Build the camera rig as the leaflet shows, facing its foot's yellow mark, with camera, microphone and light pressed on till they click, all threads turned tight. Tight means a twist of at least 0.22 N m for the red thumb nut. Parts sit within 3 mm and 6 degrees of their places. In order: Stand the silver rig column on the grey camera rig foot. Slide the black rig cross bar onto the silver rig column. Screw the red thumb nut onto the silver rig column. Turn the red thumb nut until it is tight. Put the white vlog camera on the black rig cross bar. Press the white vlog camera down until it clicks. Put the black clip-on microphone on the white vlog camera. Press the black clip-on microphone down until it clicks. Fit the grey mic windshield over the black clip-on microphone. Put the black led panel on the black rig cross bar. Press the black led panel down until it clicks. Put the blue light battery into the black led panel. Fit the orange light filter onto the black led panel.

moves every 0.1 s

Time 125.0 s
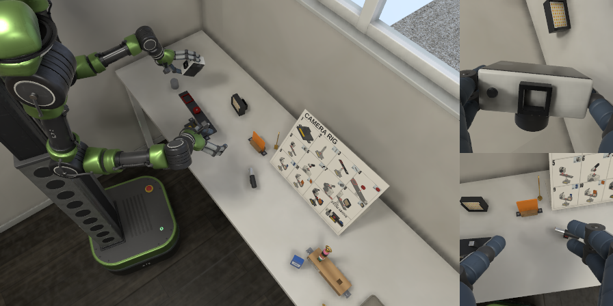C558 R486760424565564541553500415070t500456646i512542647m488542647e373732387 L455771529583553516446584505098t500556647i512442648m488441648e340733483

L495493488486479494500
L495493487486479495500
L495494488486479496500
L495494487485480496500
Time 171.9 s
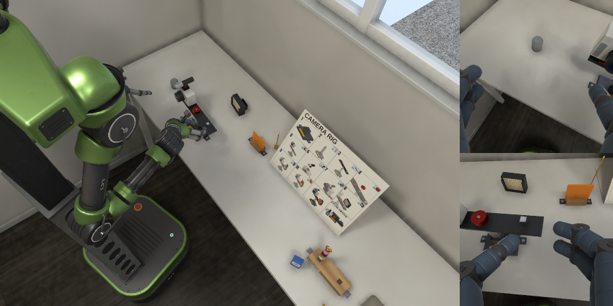C558 R467778450555564553569501428038t500472645i512527647m488527647e395748340 L398777504539564566586500449120t500570645i512432647m488432647e308747408

R500517500e501525499 L500517500e500525500
hold
hold
hold
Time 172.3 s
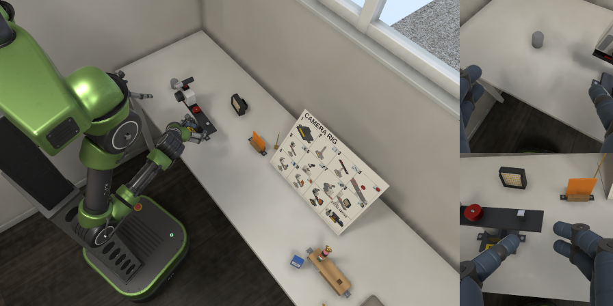C558 R467782450555564553569501428038t500472645i512527647m488527647e395754340 L398781504539564566586500449120t500570645i512432647m488432647e308754408

hold
L503502505496497500500t500497501i500501500m500501500
L506503512492494501500t500489501i500509500m500510500
L511503522486491501500t500487500i500511500m500512500
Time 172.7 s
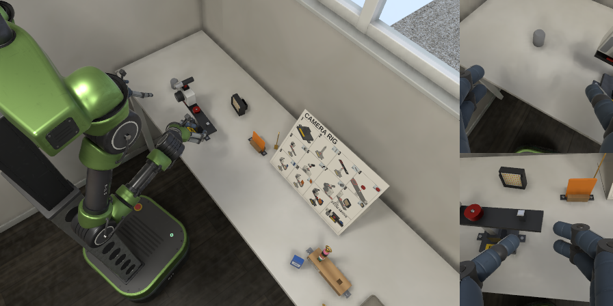C558 R467782450555564553569501428038t500472645i512527647m488527647e395754341 L399782505536568564588498452108t500563646i512438647m488438647e309755410

L514503529482488502500t500489500i500511500m500511500
L517503535480487502500t500489500i500511500m500511500
L518504537479486502500t500489500i500511500m500511500
L519503539479485502500t500489500i500511500m500511500
